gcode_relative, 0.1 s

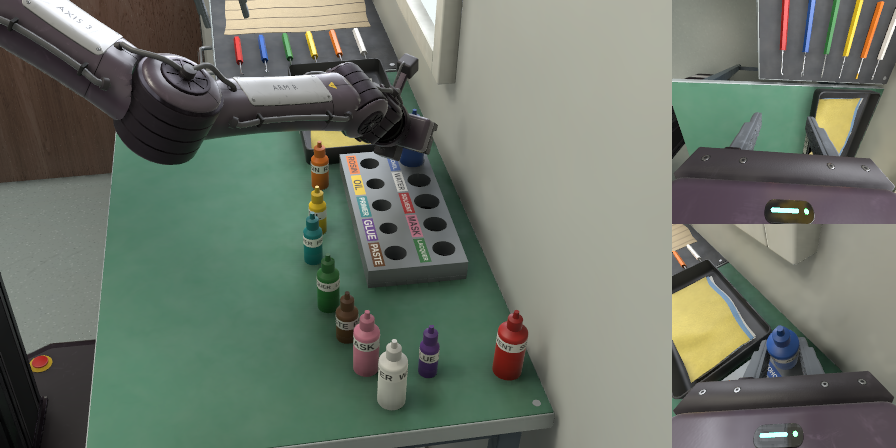R 650 1 872, 44 63 -64, 82 -57 0, 37. L 373 332 950, 21 -1 -98, 98 0 21, 60. Base. Camera 383 -1126 1610, 10 78 -62, 99 -13 -1

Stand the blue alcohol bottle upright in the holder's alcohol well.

T1 G91 G1 X0.0 Y0.0 Z-2.3 A0.0 B0.0 C0.0 S32.1
